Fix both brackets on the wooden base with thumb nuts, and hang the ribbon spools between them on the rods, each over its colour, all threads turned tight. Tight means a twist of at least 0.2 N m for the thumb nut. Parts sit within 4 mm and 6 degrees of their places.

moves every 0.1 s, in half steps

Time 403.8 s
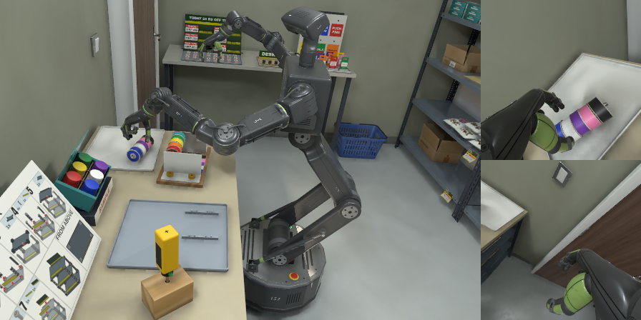C530 R477630718500600499400500507064t515507625i523586626m507586625r490541565l478539559e557612759 L418677587500600500597500477060t515491625i523416626m506415625r490460566l478461559e502647539

L510516525500500500500
L506520509
hold
L501502498500500500500
hold
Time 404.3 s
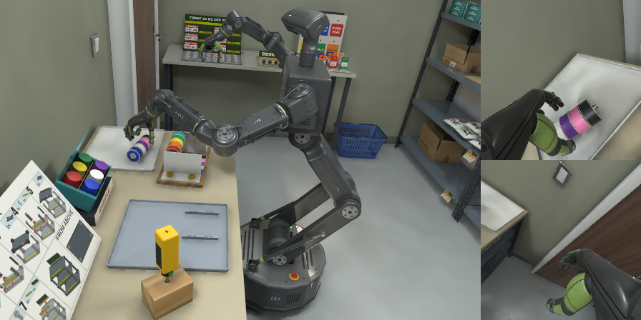C530 R478630718500600499400500507064t515507625i523586626m507586625r490541565l478539559e557612759 L419681591500600500597500477068t515495625i523412625m506412625r490460566l478461559e502649540

hold
hold
L502518497500498500500t500495500i500504500m500505500
L500536496500496500500
L499540497500496500500i500505500m500505500
L499530497t500496500i500505500m500505500
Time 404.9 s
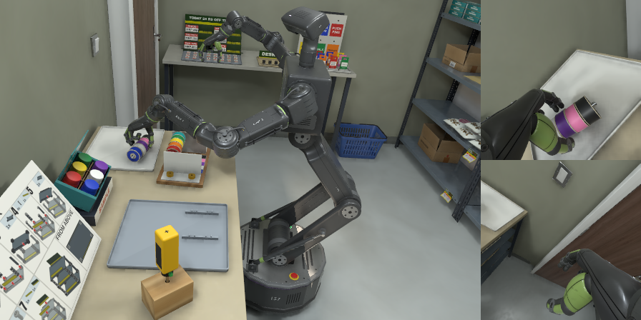C530 R478630718500600499400500507064t515507625i523586626m507586625r490541565l478539559e557612759 L418687591500600500598500479060t515491625i523416625m506416625r490460566l478461559e503651541

L501520498t500496500i500505500m500505500
L503508499t500496500i500505500m500505500
L503502499t500496500i500505500m500499500
Li500502500m500502500
Lt501487498i500506499m500507498r500500498l501500498
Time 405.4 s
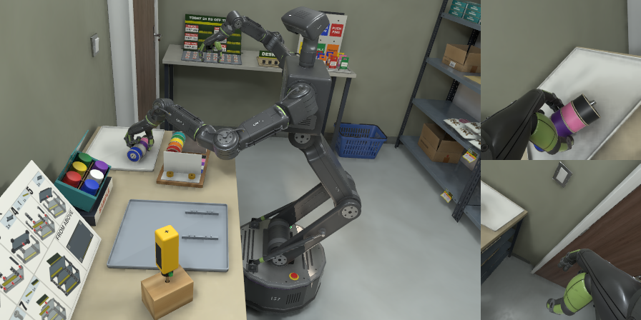C530 R478630718500600499400500507064t515507625i523586626m507586625r490541565l478539559e557612759 L418690591500600500598500480053t515488625i524420626m506419626r490460566l478461559e504653541

Lt502478496i499511498m500513497r500500497
Lt502477496i499512498m500513497l501500497
Lt502476496i499514498m500515497r500500497
Lr500500497l501500497
L503496499
